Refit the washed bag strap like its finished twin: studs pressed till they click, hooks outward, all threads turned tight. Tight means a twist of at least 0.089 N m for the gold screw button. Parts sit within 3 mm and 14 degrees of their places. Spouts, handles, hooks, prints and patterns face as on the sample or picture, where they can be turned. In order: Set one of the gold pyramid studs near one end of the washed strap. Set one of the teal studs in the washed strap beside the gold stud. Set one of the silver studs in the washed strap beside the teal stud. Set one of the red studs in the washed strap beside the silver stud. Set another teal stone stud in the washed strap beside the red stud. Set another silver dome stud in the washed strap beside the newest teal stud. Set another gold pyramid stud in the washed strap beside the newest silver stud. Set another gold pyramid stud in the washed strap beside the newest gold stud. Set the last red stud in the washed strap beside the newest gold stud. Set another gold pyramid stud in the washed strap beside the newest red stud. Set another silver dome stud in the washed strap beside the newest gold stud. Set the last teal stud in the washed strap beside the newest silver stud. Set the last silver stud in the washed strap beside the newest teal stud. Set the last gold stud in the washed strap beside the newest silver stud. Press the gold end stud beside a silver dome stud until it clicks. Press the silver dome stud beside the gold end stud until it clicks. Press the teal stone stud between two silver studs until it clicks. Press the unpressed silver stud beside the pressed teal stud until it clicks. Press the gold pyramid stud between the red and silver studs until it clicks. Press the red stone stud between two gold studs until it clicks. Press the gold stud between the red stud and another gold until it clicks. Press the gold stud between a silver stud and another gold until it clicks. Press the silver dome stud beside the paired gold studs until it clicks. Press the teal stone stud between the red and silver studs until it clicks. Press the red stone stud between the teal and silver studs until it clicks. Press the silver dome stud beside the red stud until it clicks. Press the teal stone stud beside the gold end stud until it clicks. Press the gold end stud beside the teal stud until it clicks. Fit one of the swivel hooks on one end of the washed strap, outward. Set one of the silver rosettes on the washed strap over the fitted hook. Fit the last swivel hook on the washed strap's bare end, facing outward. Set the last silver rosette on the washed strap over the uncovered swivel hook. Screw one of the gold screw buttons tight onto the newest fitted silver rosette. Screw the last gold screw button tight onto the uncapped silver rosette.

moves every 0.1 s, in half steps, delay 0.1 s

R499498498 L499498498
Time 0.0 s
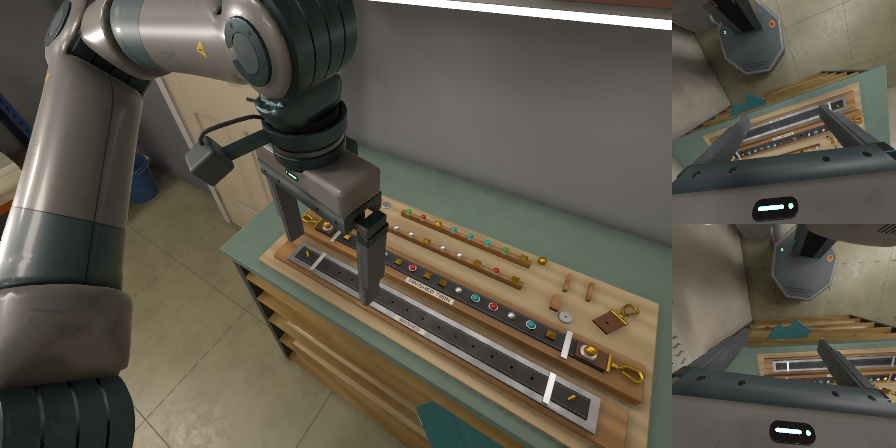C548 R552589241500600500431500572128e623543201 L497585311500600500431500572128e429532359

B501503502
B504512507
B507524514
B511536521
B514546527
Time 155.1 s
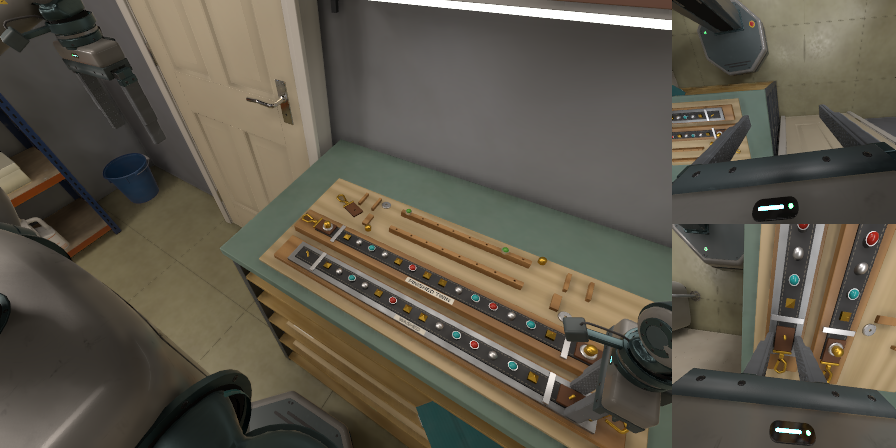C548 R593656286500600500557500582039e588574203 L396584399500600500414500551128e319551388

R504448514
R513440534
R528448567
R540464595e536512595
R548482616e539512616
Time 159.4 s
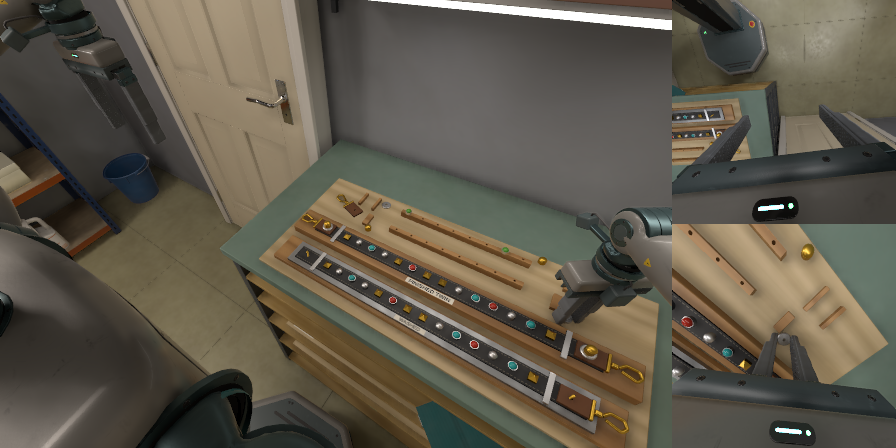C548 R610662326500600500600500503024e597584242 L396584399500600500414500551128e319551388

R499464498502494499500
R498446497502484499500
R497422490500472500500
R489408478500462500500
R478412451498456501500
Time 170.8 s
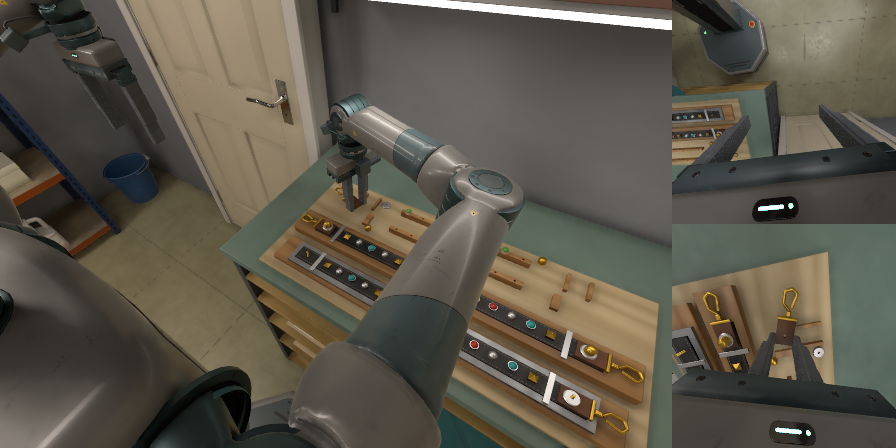C548 R507653407500600500581500559032e551587334 L395584399500600500414500551128e319551388

R459416431500480500500
R446442406500480500500
R436470389498482501500
R433488384498482501500
R432498387498482501500
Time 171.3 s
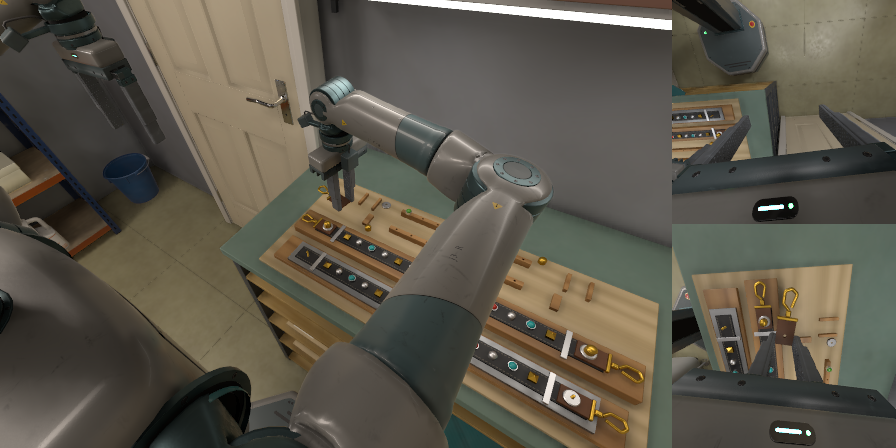C548 R497640392501600501572499569032e556580331 L395584399500600500414500551128e319551388

R441500398498480501500
R450500411498480501500
R461502430498480501500
R472502449498482501500
R483504468498486501500
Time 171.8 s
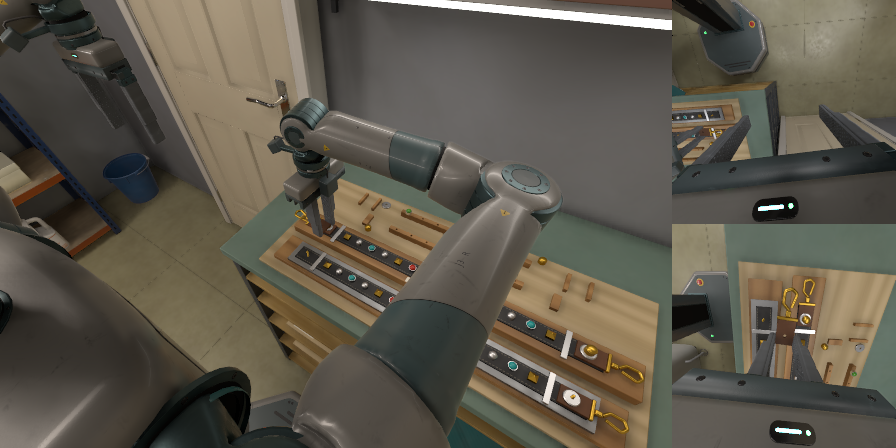C548 R486640373500600501561499579032e558582329 L395584399500600500414500551128e319551388

R493504484498490501500
R496504493
hold
hold
hold
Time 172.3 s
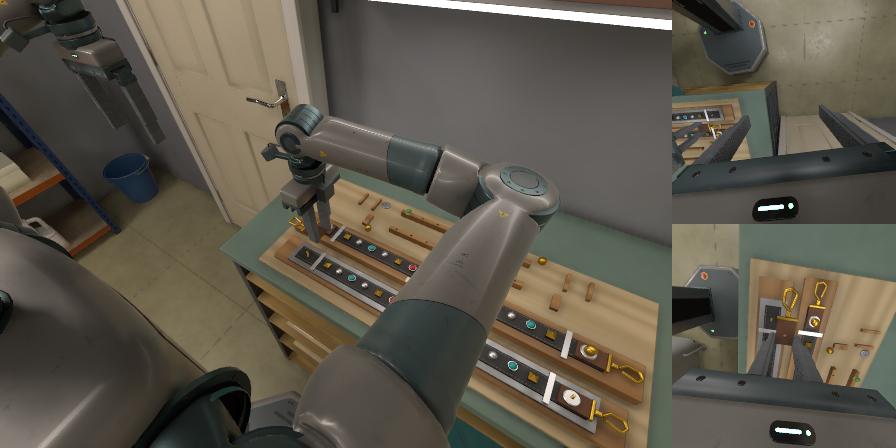C548 R485641371500600500557500582032e558583329 L395584399500600500414500551128e319551388

hold
R480516482
R461534470
R454544467
R463540473
R479532485
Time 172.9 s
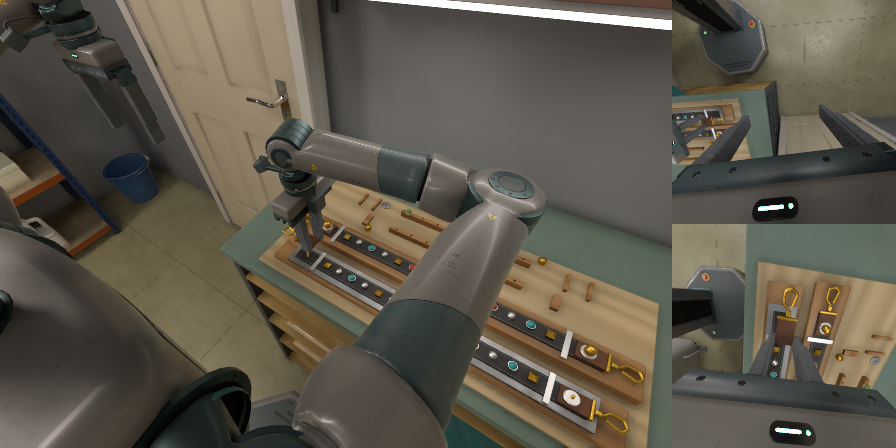C548 R480646368500600500557500582032e556586330 L395584399500600500414500551128e319551388

R489528490
R497520495
R501514497
R501510497
R501510497
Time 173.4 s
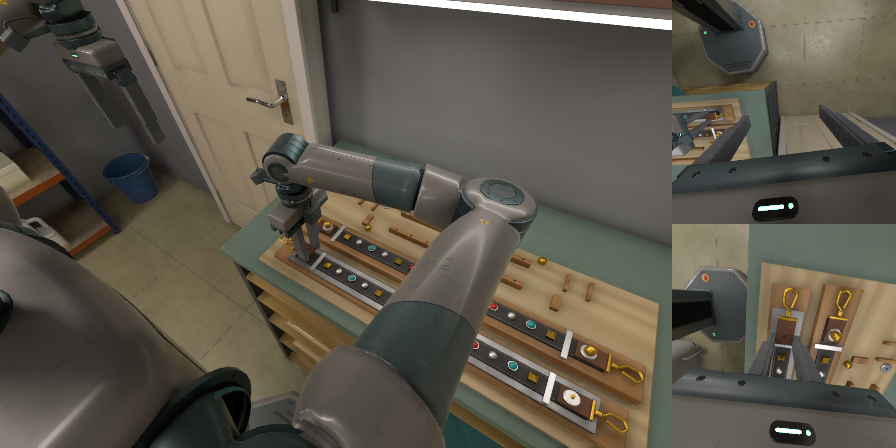C548 R478651366500600500557500582032e554590331 L395584399500600500414500551128e319551388

R501510497
R501508497
hold
hold
hold
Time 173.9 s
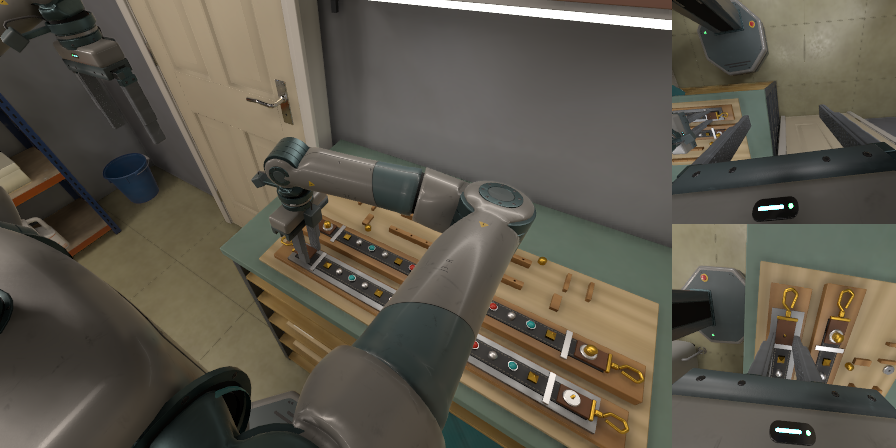C548 R478653366500600500557500582032e554591330 L395584399500600500414500551128e319551388

R501508497
R501514497
R501518497
R501514497500498500510
R501510497500498500507
hold
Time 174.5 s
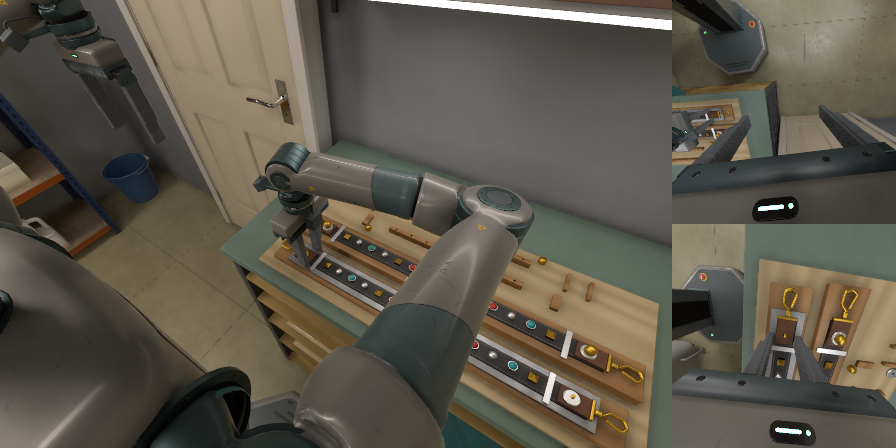C548 R478656366500600500557500582039e554593330 L395584399500600500414500551128e319551388

hold
hold
hold
R501482497
R502466499501500502496
R512446509
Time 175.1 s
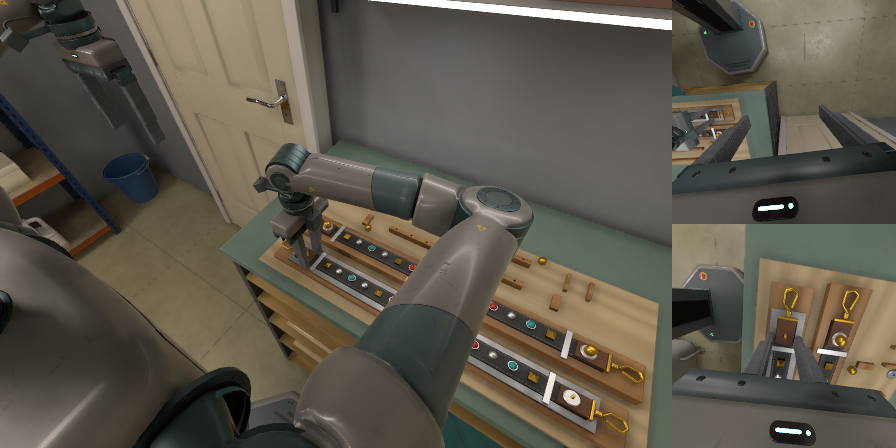C548 R478654366500600500557500582037e554592330 L395584399500600500414500551128e319551388

R530440524
R557448550
R580466571
R596482587
R602492593
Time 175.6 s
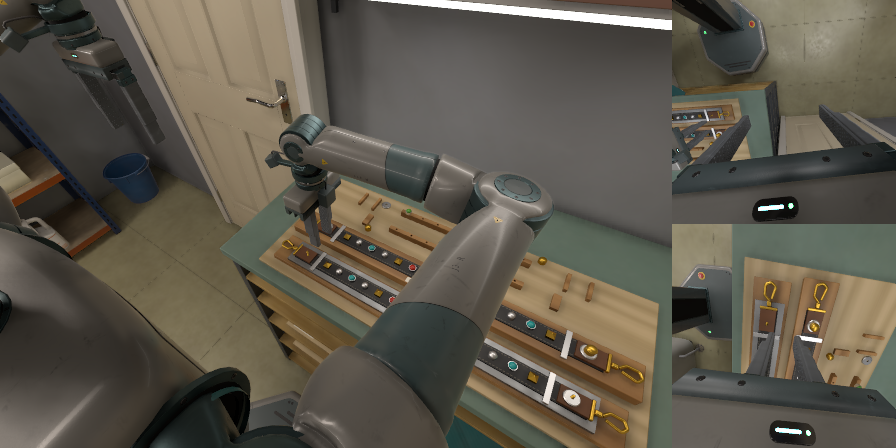C548 R489646377499600500557501582035e559585328 L395584399500600500414500551128e319551388

R606496595
R606496595
R606496595
R606498595
R602500593
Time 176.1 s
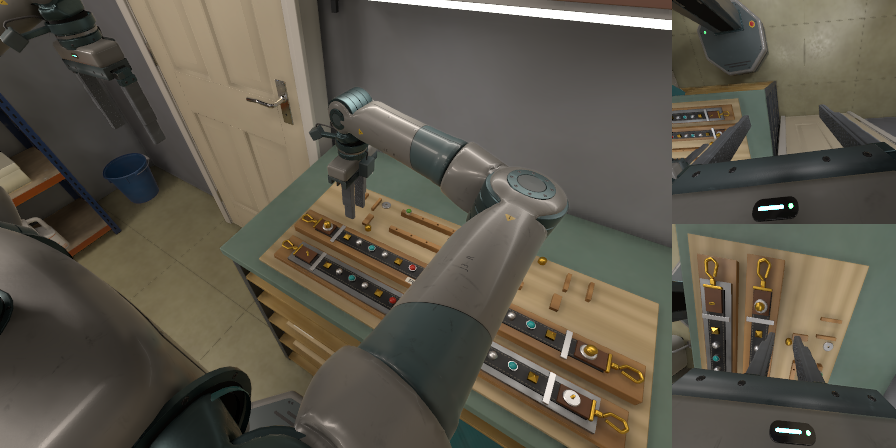C548 R510645397499600499557501582035e560582328 L395584399500600500414500551128e319551388

R597506589
R584518575
R568530560
R543536537502500496500
R524536521
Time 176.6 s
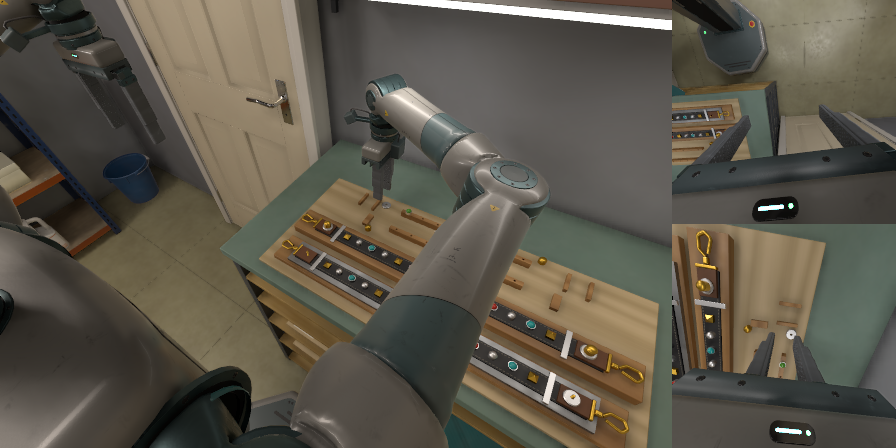C548 R526649412499600499557501582035e555582332 L395584399500600500414500551128e319551388

R509528507
R504518500
hold
R501502497
hold
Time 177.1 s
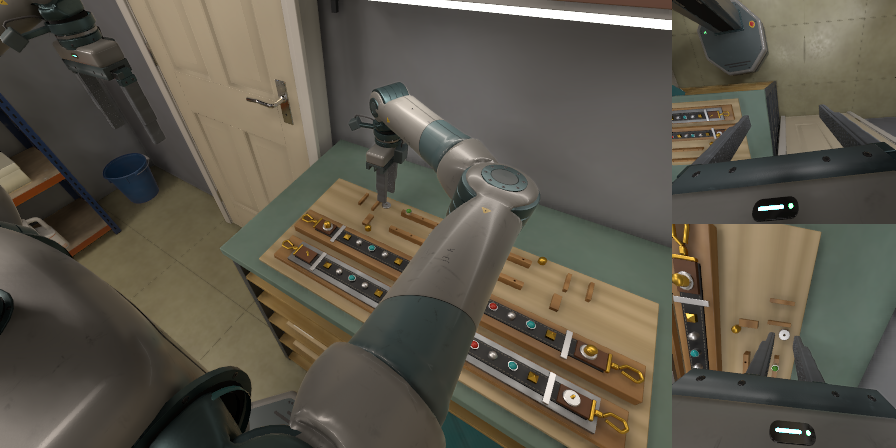C548 R527653413500600500557500582035e554584332 L395584399500600500414500551128e319551388

hold
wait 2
R502516496
R503530493
R505540492
R503536493
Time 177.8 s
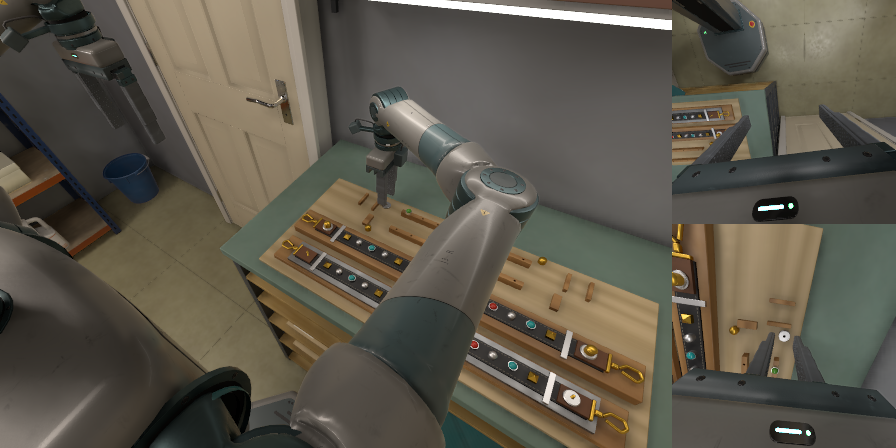C548 R528657413500600500557500582035e554586332 L395584399500600500414500551128e319551388

R502528496
R501520497
R501512497
R501508497
R501504497
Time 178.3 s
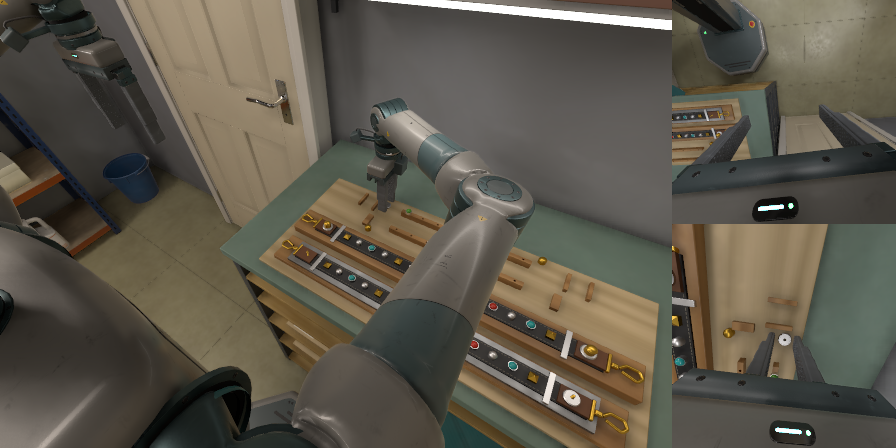C548 R528662413500600500557500582035e554589331 L395584399500600500414500551128e319551388

hold
hold
R501498497501500502466
hold
hold
hold
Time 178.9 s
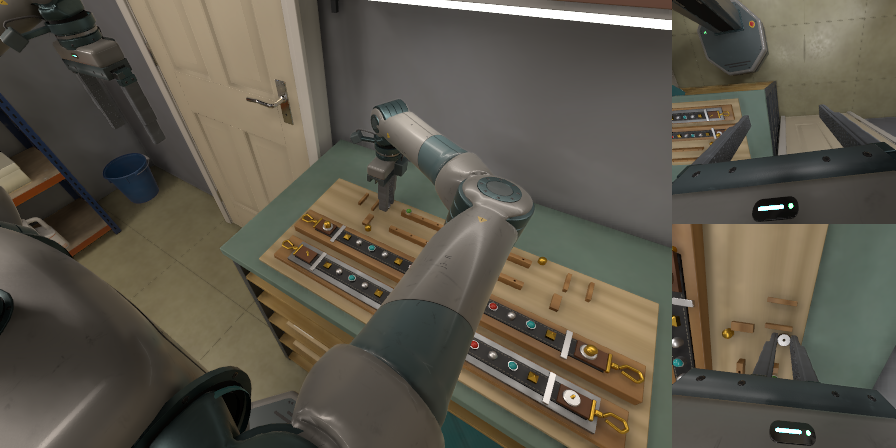C548 R528662413500600500557500582023e554589331 L395584399500600500414500551128e319551388

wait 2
R501490497
R501480497
R501462497500498500500
R497444495500492500500
R491420489500486500500
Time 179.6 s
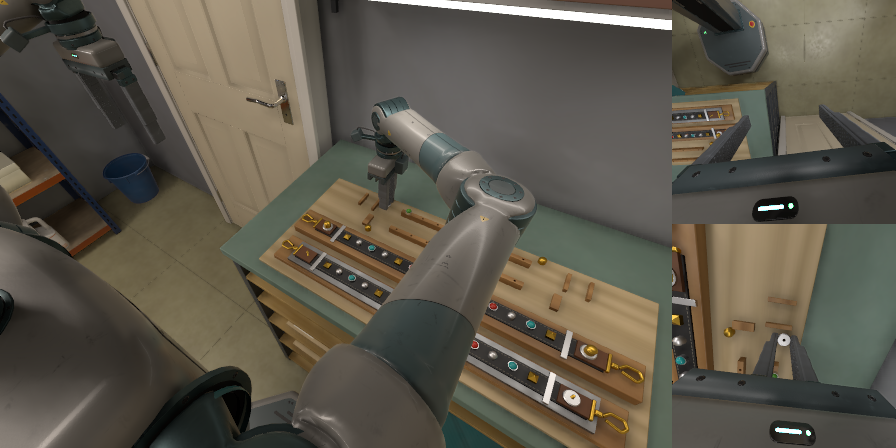C548 R528659413500600500556500583023e554587331 L395584399500600500414500551128e319551388

R482406481500480500500
R459412459500478500500
R435428438500476500500
R414456418500474500500
R404478408498474501500
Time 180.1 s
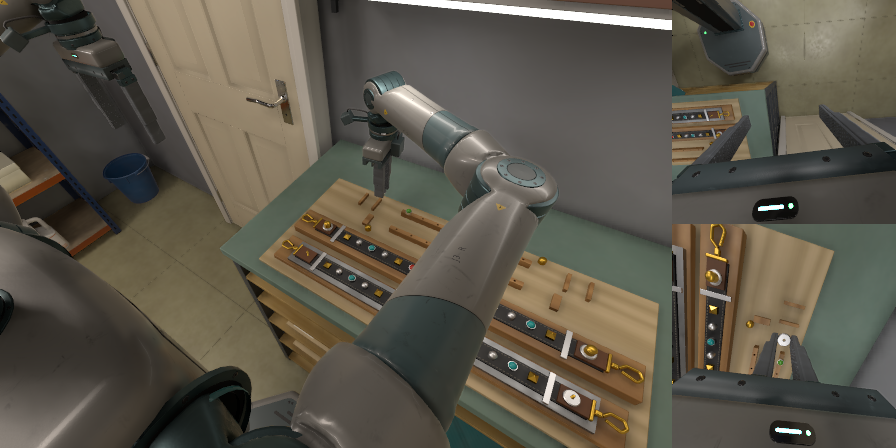C548 R521643406500600501544499590023e559579329 L395584399500600500414500551128e319551388

R399492404498474501500
R396498404498476501500
R396500404498476501500
R395500402498476501500
R396500404497474502500
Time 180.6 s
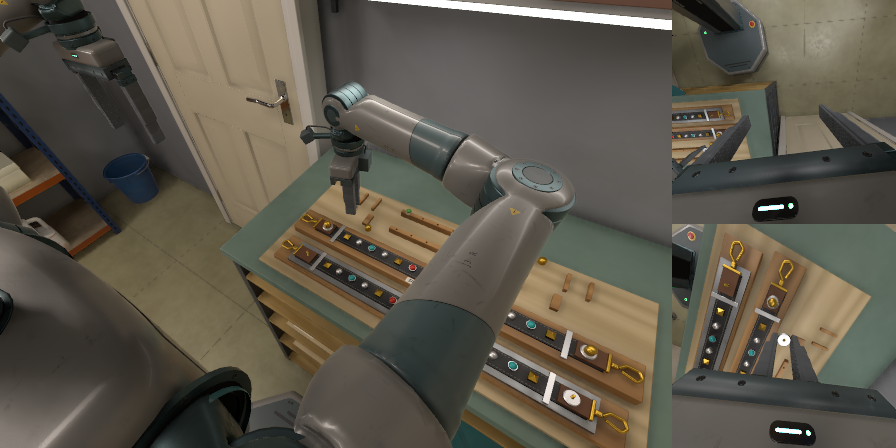C548 R500641388501600501527499596023e560580327 L395584399500600500414500551128e319551388

R401500408498474501500
R411500418498474501500
R426500430498476501500
R445502447498476501500
R460502461498476501500
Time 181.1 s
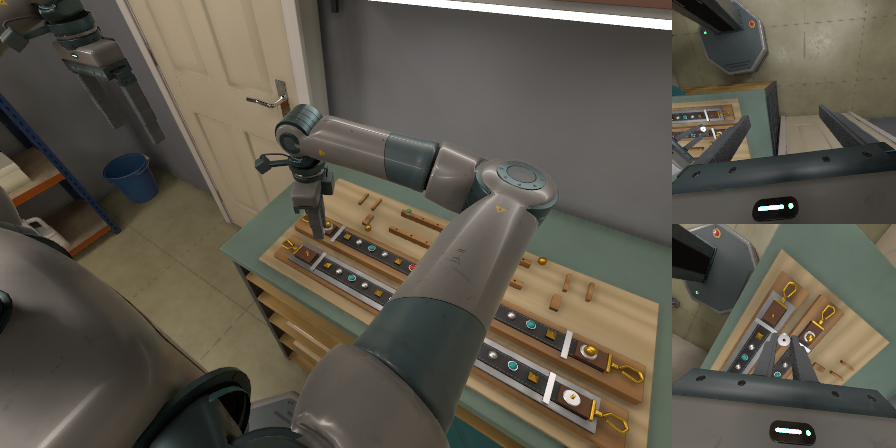C548 R483642373500600501511499599023e557581330 L395584399500600500414500551128e319551388

R478504476498480501500
R489504486498484501500
hold
hold
hold
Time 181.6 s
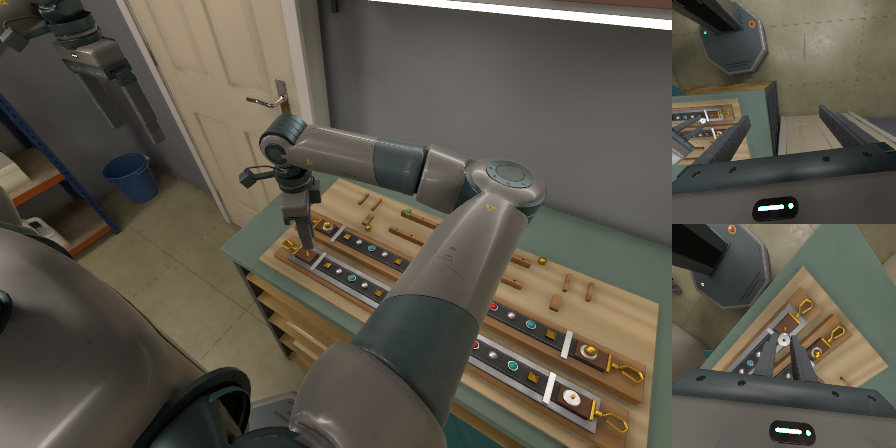C548 R478643368500600500498500600023e555582332 L395584399500600500414500551128e319551388

hold
hold
R492516498
R486532497
R486542497502500499500
R491538496
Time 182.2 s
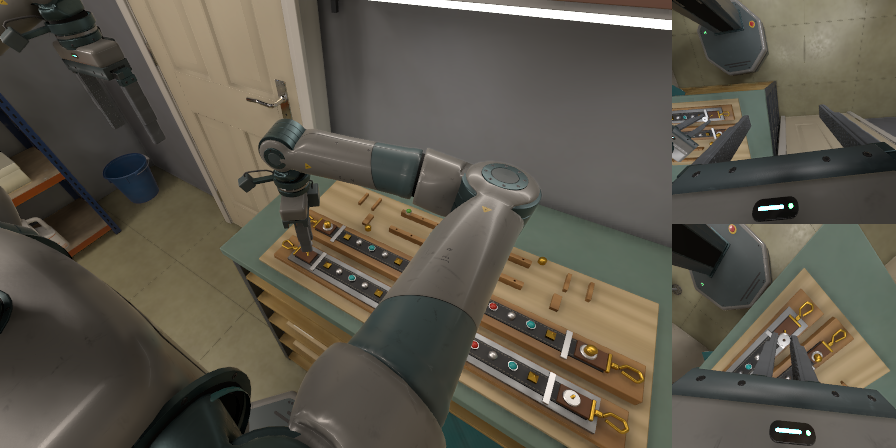C548 R477647367500600499498501600023e553585332 L395584399500600500414500551128e319551388

R496528498
R499520498
R501516497
R501512497
R501510497
